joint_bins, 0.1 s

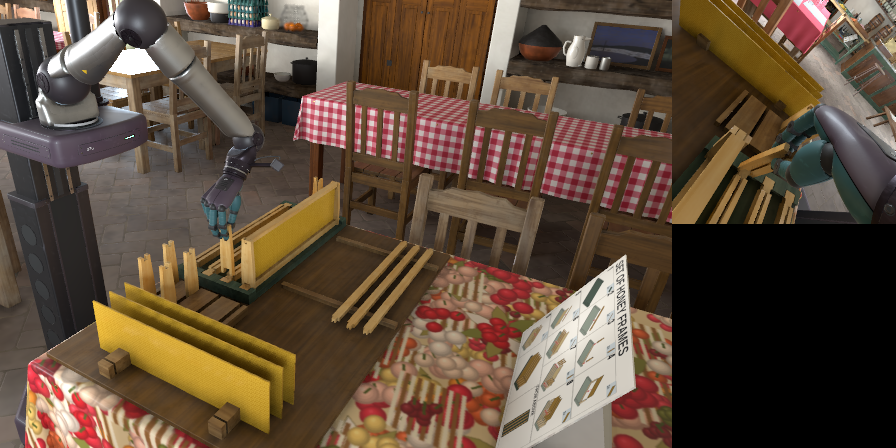R joints 5 63 37 97 105 -77 -21, 496 50 929, -1 -6 -100, 6 -100 6, 5, tips 15 35 124, 23 55 126, 6 54 126, -10 42 56, -22 42 51. Torso joints 824. Base. Camera 1234 -802 1526, -41 79 -45, 88 48 5

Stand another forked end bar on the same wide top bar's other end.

128 128 128 128 128 128 128 0 128 128 128 128 128 128 128 128 128 128 128 128 128 128 128 128 128 128 128
